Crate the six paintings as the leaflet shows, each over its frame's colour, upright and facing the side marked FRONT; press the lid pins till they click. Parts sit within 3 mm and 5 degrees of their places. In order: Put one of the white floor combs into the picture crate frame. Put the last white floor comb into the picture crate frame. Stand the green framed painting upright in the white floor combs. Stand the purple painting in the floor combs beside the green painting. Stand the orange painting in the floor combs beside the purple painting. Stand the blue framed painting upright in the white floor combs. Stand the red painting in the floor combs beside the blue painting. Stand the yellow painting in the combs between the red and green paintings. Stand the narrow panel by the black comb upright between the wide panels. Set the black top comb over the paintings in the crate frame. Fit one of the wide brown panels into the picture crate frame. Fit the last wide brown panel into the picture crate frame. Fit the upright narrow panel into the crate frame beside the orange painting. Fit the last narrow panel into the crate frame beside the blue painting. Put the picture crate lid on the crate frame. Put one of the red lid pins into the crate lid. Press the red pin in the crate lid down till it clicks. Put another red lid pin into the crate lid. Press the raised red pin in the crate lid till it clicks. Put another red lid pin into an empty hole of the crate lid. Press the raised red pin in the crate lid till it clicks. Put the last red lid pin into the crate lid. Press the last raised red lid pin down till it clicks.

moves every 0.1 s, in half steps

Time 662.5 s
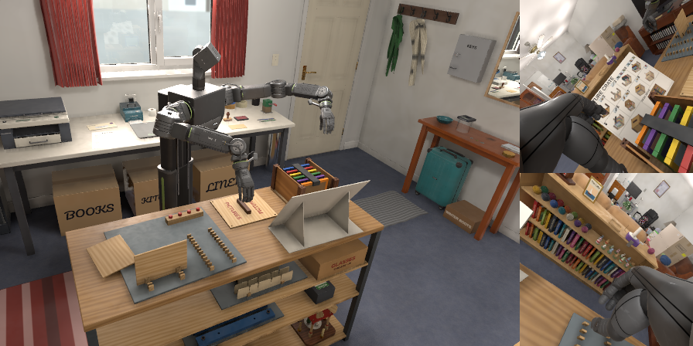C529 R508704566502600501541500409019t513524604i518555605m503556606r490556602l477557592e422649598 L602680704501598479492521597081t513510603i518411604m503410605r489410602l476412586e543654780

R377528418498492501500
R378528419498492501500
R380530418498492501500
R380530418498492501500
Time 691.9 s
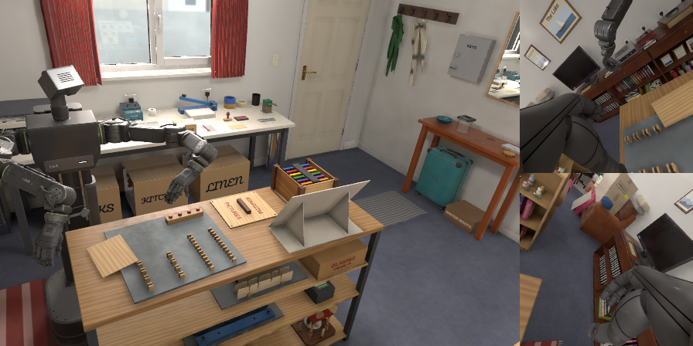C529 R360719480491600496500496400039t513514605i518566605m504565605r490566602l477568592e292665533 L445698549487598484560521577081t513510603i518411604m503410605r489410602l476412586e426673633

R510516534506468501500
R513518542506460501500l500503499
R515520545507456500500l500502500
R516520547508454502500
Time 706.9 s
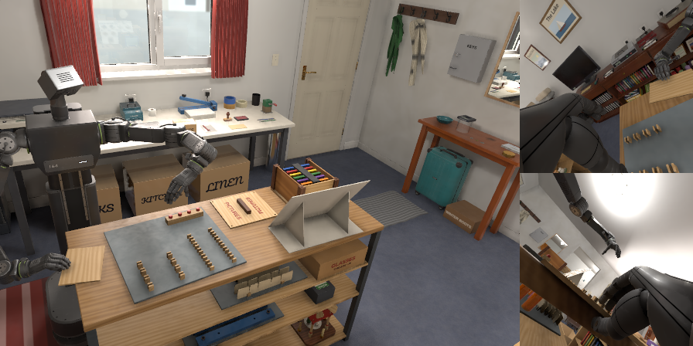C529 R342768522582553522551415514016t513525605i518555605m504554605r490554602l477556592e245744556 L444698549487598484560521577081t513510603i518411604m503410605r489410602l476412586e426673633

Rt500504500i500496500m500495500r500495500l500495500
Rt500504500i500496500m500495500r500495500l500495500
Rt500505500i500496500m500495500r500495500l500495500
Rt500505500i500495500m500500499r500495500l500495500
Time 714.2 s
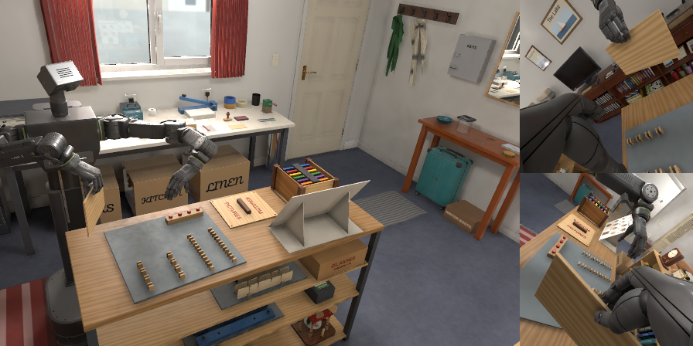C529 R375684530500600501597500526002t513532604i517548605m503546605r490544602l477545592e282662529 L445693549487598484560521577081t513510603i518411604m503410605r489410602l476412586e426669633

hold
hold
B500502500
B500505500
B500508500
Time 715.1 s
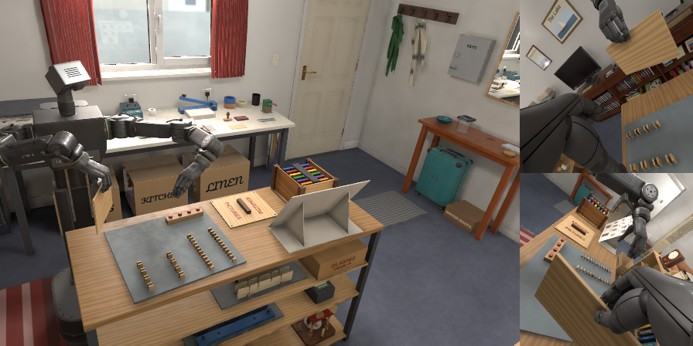C529 R382684535500600501597500526002t513532604i517548605m503546605r490544602l477545592e288662533 L452693553487598484560521577081t513510603i518411604m503410605r489410602l476412586e432669637

B500526500
B500529500
Ri500495498r500498499 B499533500
B499536500
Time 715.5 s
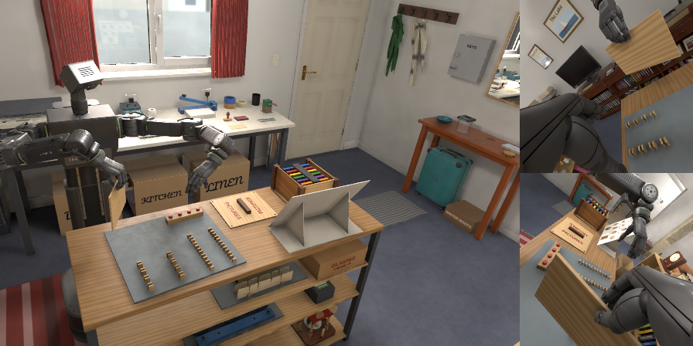C529 R393684542500600501597500526002t513532604i517548605m503546605r489544602l477545592e299662539 L463693560487598484560521577081t513510603i518411604m503410605r489410602l476412586e443669644

B499539500
B499542501
B499545501
B499547500
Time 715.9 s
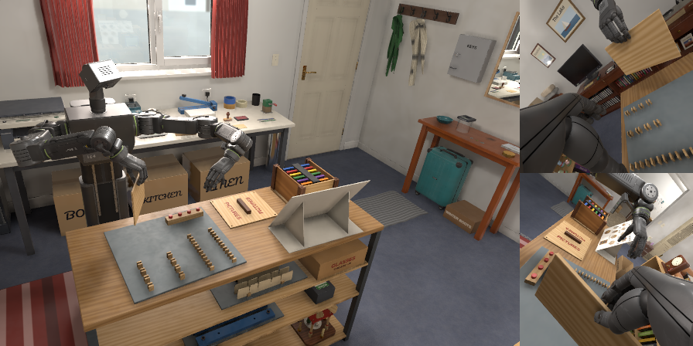C529 R410684552500600501596500526002t513532604i517548605m503546605r489544602l477545592e315662549 L480693570487598483560521577081t513510603i518411604m503410605r489410602l476412586e459669654

B499550500
B498552500
B498554500
B499556500
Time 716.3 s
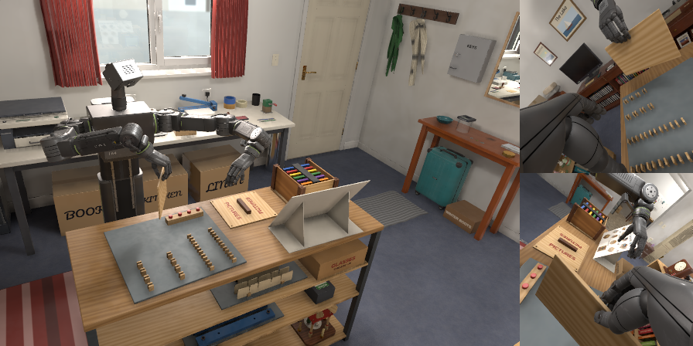C529 R429684564500600501596500526002t513532604i517548605m503546605r489544602l477545592e334662561 L499693583487598484560521577081t513510603i518411604m503410605r489410602l476412586e478669665

B499558500
B498560500
B498562501
B499563501
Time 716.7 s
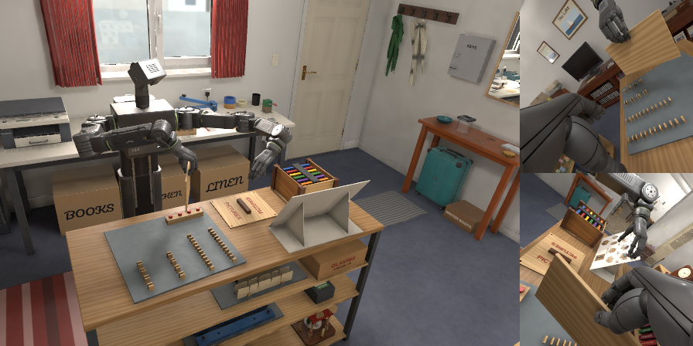C529 R452684578500600501596500526002t513532604i517548605m503546605r489544602l477545592e357662574 L522693597487598484560521577081t513510603i518411604m503410605r489410602l476412586e501669679

B499564500
B498564500
B498565500
B498566500
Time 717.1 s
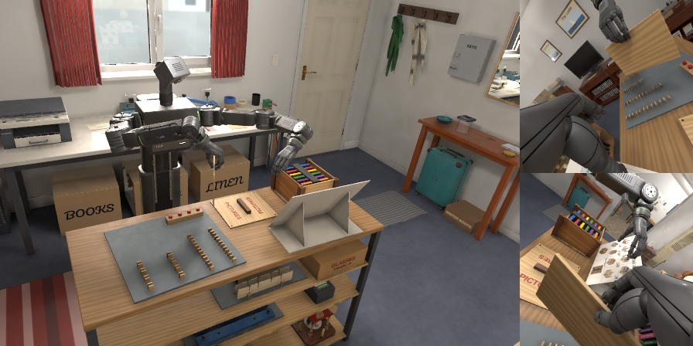C529 R477684593500600501596500526002t513532604i517548605m503546605r489544602l477545592e381662589 L546693612487598484560521577081t513510603i518411604m503410605r489410602l476412586e525669694

B499566500
B499566500
B498566501
B498566500
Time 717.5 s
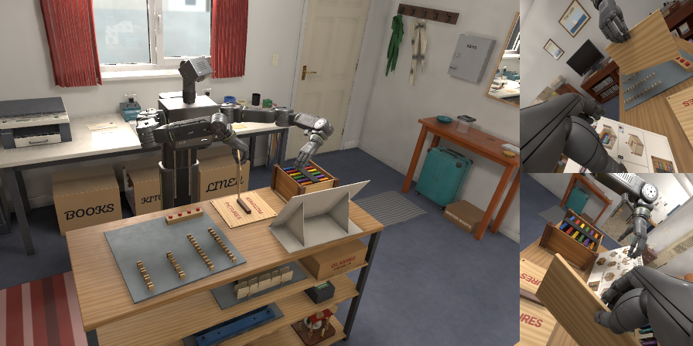C529 R502684608499600501596500527002t513532604i517548605m503546605r489544602l477545592e406662604 L572693627487598484560521577081t513510603i518411604m503410605r489410602l476412586e550669709

B498565500
B498565500
B498564501
B499563500
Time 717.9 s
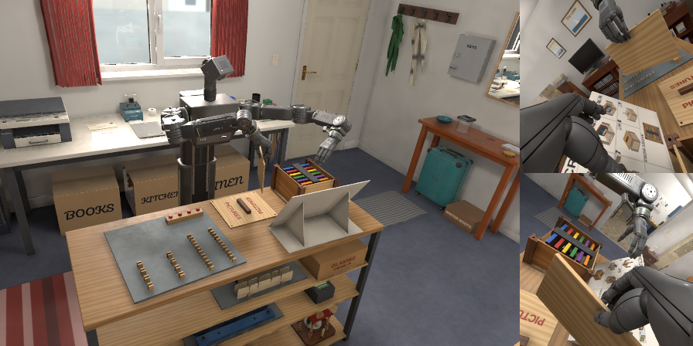C529 R526684624500600500596500527002t513532604i517548605m503546605r489544602l477545592e430662619 L596693642487598483560521577081t513510603i518411604m503410605r489410602l476412586e574669725

B499561500
B499559500
B498558500
B498556500
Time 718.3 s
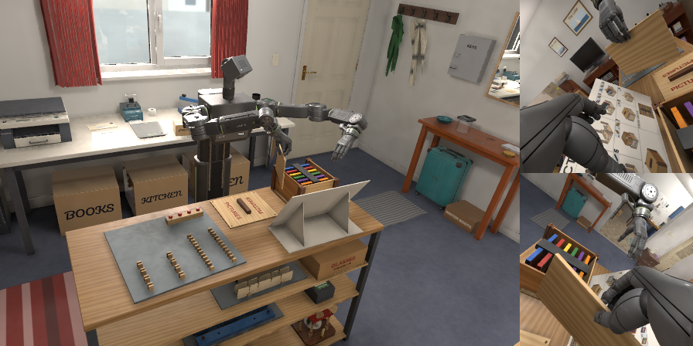C529 R548684637500600501596500526002t513532604i517548605m503546605r489544602l477545592e452662633 L618693655487598484560521577081t513510603i518411604m503410605r489410602l476412586e596669738

B499554501
B499552501
B499550500
B499547500
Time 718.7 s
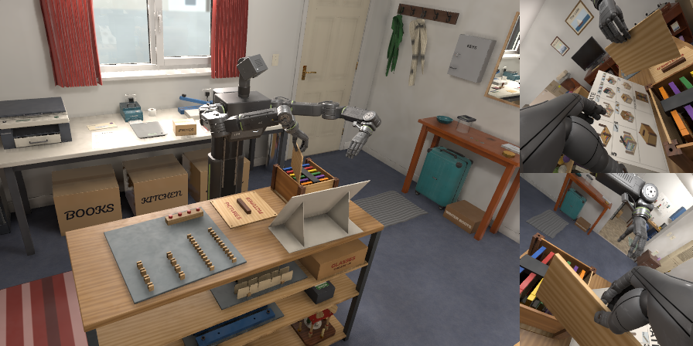C529 R568684649499600500596500527002t513532604i517548605m503546605r489544602l477545592e472662645 L638693668487598483560521577081t513510603i518411604m503410605r489410602l476412586e616669751

B499544500
B499541500
B499539500
B499536500
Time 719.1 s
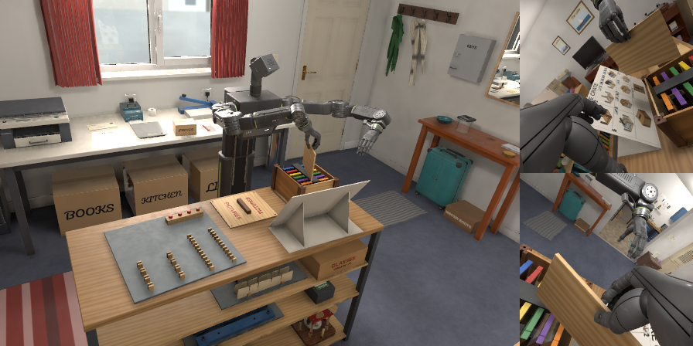C529 R583684658500600501596500527002t513532604i517548605m503546605r489544602l477545592e488662655 L652693677487598483560521577081t513510603i518411604m503410605r489410602l476412586e632669760

B499532500
B499529500
B499526500
B500522500
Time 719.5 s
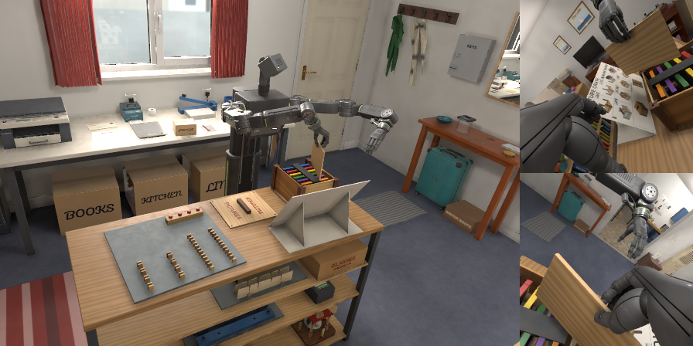C529 R593684665499600500596500527002t513532604i517548605m503546605r489544602l477545592e499662662 L663693684487598483560521577081t513510603i518411604m503410605r489410602l476412586e643669767

B500519500
B500516500
B499512500
B499508500
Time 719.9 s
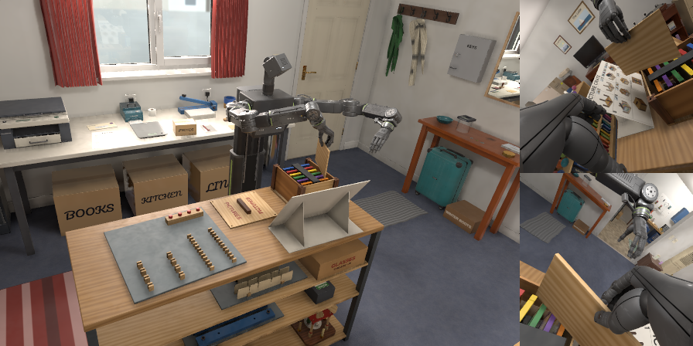C529 R599684668499600501596500527002t513532604i517548605m503546605r489544602l477545592e505662665 L669693687487598483560521577081t513510603i518411604m503410605r489410602l476412586e649669771

hold
hold
hold
hold
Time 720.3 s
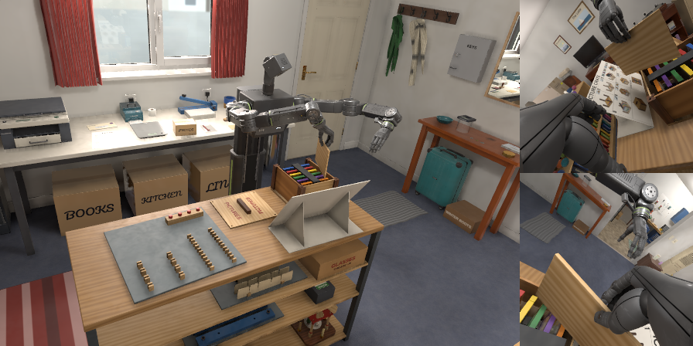C529 R599684668500600501596500527002t513532604i517548605m503546605r489544602l477545592e506662666 L668693687487598483560521577081t513510603i518411604m503410605r489410602l476412586e650669771

hold
hold
hold
hold
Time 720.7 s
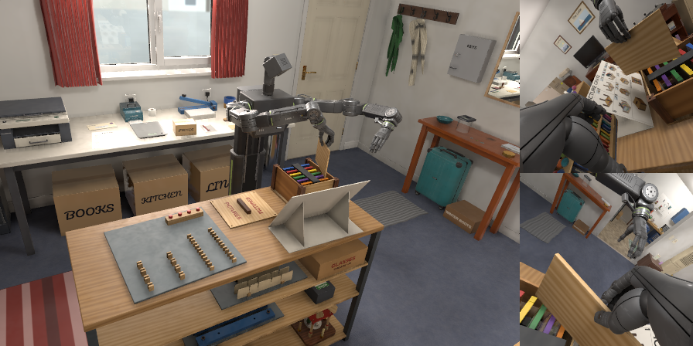C529 R599684669499600500596500527002t513532604i517548605m503546605r489544602l477545592e506662666 L669693687487598483560521577081t513510603i518411604m503410605r489410602l476412586e650669772

hold
R489502512500508500500 L484502523503498498500
R480504525502518499500 L474502548505494497500
R470506539502530499500 L460504581509492492500
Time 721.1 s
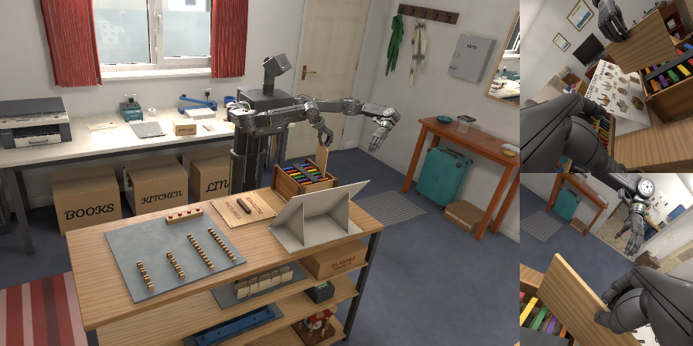C529 R598684670500600501598500521002t513532604i517548605m503546605r489544602l477545592e504662666 L667693691489598485559519579081t513510603i518411604m503410605r489410602l476412586e651669776

R461508550502540499500 L447504606511488491500
R456510557501546497500 L440504620513488491500
R453512559501548497500 L434506626516486492500
R453512559502550496500 L434506626516486492500
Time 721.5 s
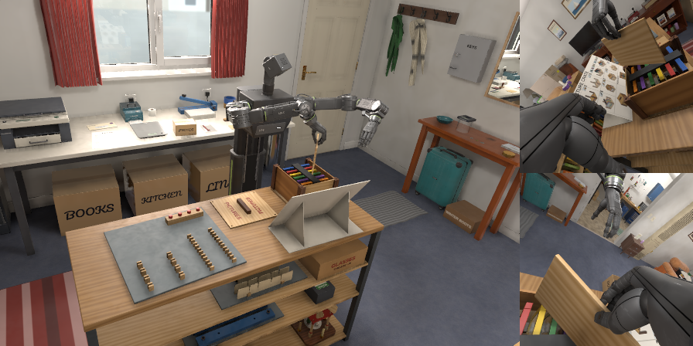C529 R591686679501600501600499497002t512532604i517548605m503546605r489544602l477545592e496658665 L658694710495600491554510584081t513510603i518411604m503410605r489410602l476412586e652670797

R453512559503550498500e465460509 L437508623516486492500
R453512559503550498500e472456511 L445508610514488493500
R453512559503550498500 L454506590513490494500
R453512559502550496500 L469504558
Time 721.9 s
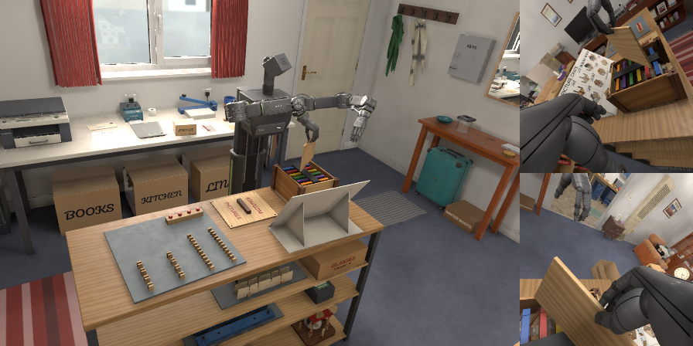C529 R585687689503600501595498470002t512532604i517548605m503546605r489544602l477545592e491652666 L651695727500600498548502588081t513510603i518411604m503410605r489410602l476412586e649673815

R453512559501552497500e495446522 L482502531
R454512558501552497500e501426535
R454512558501552497500e506408549
R454512561501550497500e509402558
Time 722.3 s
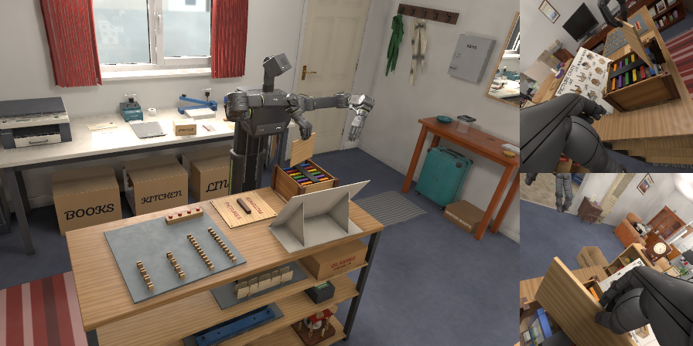C529 R578689698505600501583496444002t512532604i517548605m503546605r489544602l477545592e490643671 L650695729500600500548500588081t513510603i518411604m503410605r489410602l476412586e648674817

R454512561501550497500t501507498m501499500r500499500e515404564
R457516554501544497500e518414565
R464522543501538497500e522428562
R474528529500528500500e518446550
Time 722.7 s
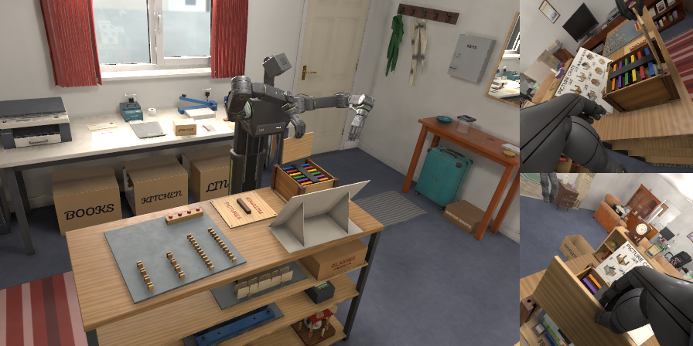C529 R572692706507600499567495426002t512532604i517548605m504546605r489544602l477545592e493629680 L650695729500600500548500588081t513510603i518411604m503410605r489410602l476412586e648674817

R483528518e517464537
R489520509500508500500e510480522
R493512504
hold
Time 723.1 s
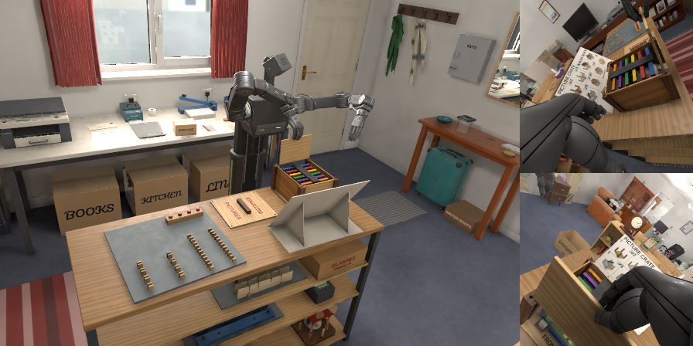C529 R571695708506600499563495423002t512532604i517548605m504546605r489544602l477545592e496624685 L650695729500600500548500588081t513510603i518411604m503410605r489410602l476412586e648674817

hold
hold
R495504503e495492508
R492504505502502499500e494486513
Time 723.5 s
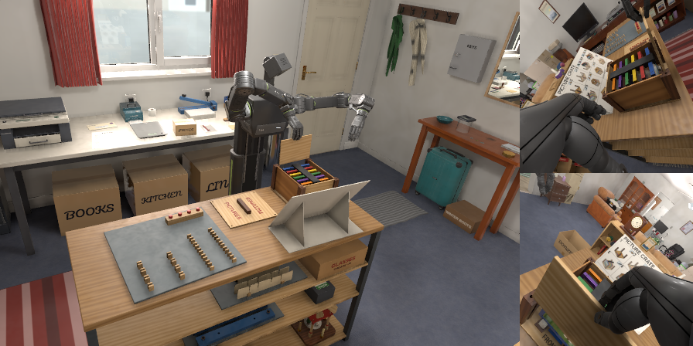C529 R570695708507600499563495423002t512532604i517548605m504546605r489544602l477545592e496624685 L650695729500600500548500588081t513510603i518411604m503410605r489410602l476412586e648674817

R488506503e489484517
R487506499e485484514
R490504495500500500500
R494502494
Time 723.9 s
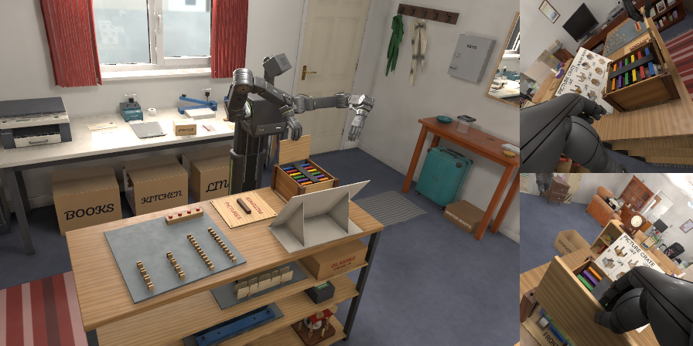C529 R569696708507600500563495422002t512532604i517548605m504546605r489544602l477545592e494622687 L650695729500600500548500588081t513510603i518411604m503410605r489410602l476412586e648674817

R497502492500498500500
R500502493500498500500
R502502492
R500502493498496501500
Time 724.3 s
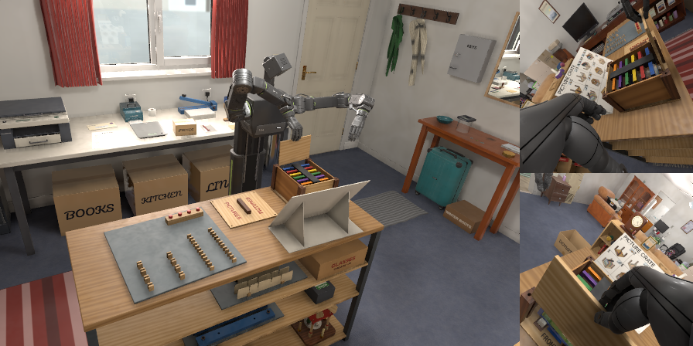C529 R570696706506600500564496423002t512532604i517548605m504546605r489544602l477545592e494622687 L650695729500600500548500588081t513510603i518411604m503410605r489410602l476412586e648674817

R500502493t502508498i500495498m500498499r501498499l500499500
R497502495
R492502498
R488502500500502500500
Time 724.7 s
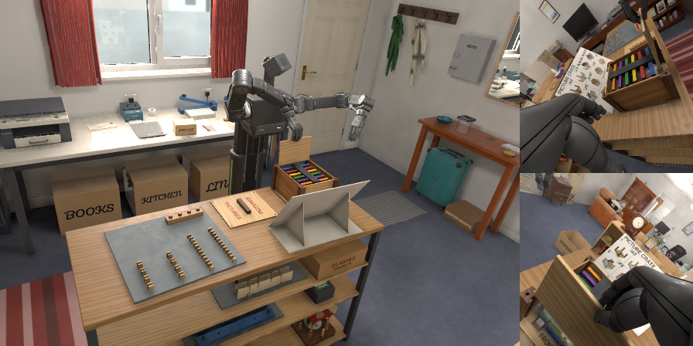C529 R569696705506600499565496424002t513532605i518548605m504546605r490543602l477544592e493623686 L650695729500600500548500588081t513510603i518411604m503410605r489410602l476412586e648674817

R487502502
R491502504
R494502502500502500500
R497502502
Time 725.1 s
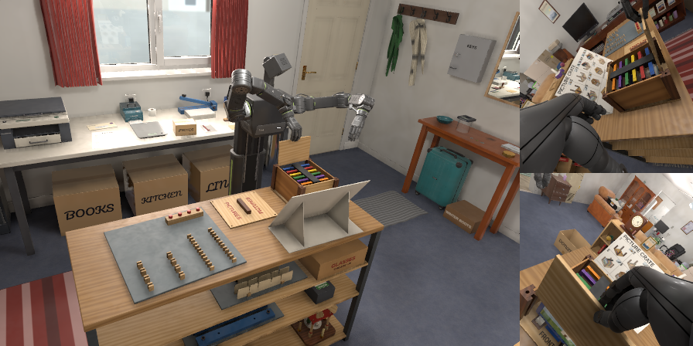C529 R568696706506600499564496423002t513532605i518548605m504546605r490543602l477544592e493623686 L650695729500600500548500588081t513510603i518411604m503410605r489410602l476412586e648674817

hold
hold
R495502503500496500500
R493502504500494500500
R493502504500494500500
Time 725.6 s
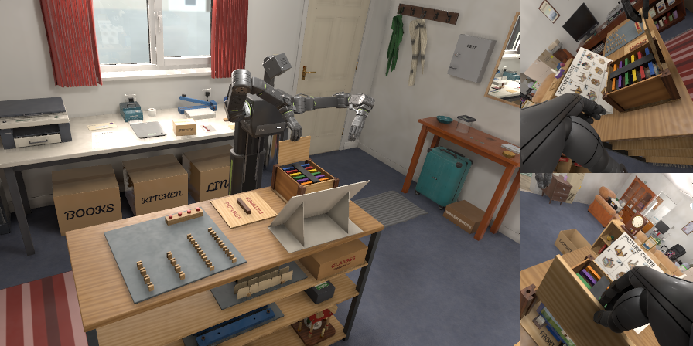C529 R568696706506600499565496424002t513532605i518548605m504546605r490543602l477544592e493623686 L650695729500600500548500588081t513510603i518411604m503410605r489410602l476412586e648674817

hold
R497504502
R497506502
R498510501
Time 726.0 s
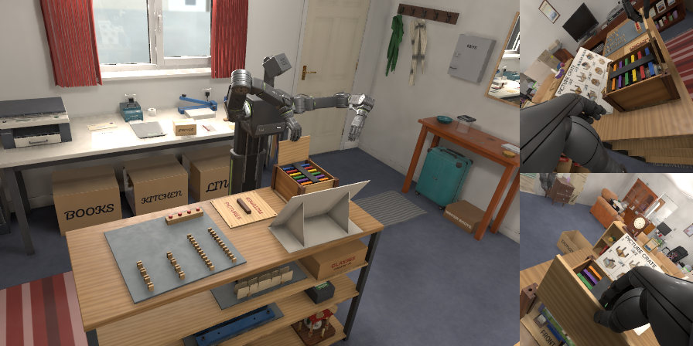C529 R568697706506600499566496425002t513532605i518548605m504546605r490543602l477544592e492623686 L650695729500600500548500588081t513510603i518411604m503410605r489410602l476412586e648674817

R498512501498500501500
hold
hold
hold
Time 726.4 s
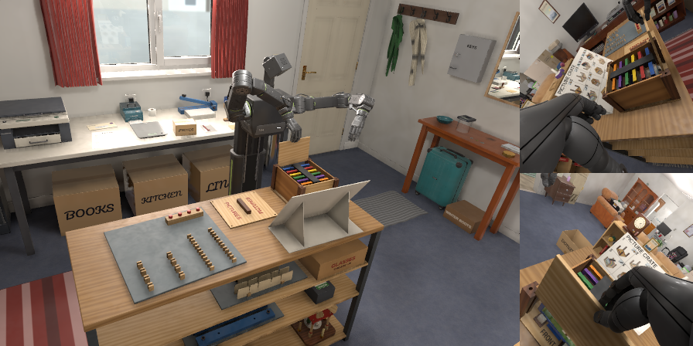C529 R568698706505600499566496425002t513532605i518548605m504546605r490543602l477544592e494623686 L650695729500600500548500588081t513510603i518411604m503410605r489410602l476412586e648674817

hold
R503514501502500503500
R506530498503498508500
R511560498504498509500e545516492
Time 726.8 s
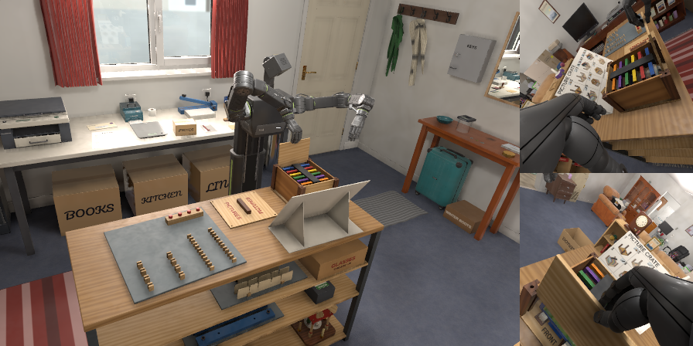C529 R569700706503600500566498425002t513532605i518548605m504546605r490543602l477544592e495624685 L649695729500600500548500588081t513510603i518411604m503410605r489410602l476412586e648674817

R509588496504498509500e559528488
R506612498502500506500
R500622500
R497612502
